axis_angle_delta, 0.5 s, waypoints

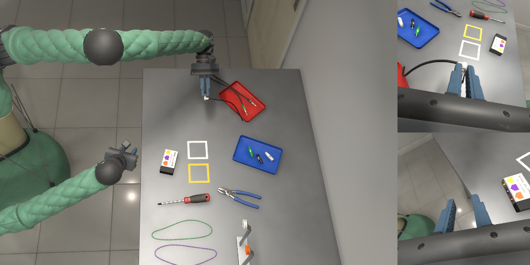R 648 405 116, -44 63 -64, 82 57 0, 30. L 637 780 162, 67 -44 -60, -55 -83 0, 9. Camera 1290 106 1505, -34 35 -87, 62 78 7

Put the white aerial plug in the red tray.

right position: 0.0 0.0 0.0; rotation: 0.97 0.24 0.01 0.1
left position: 1.2 11.9 -2.4; rotation: -0.04 -0.11 0.99 12.0; gripper: 0.0
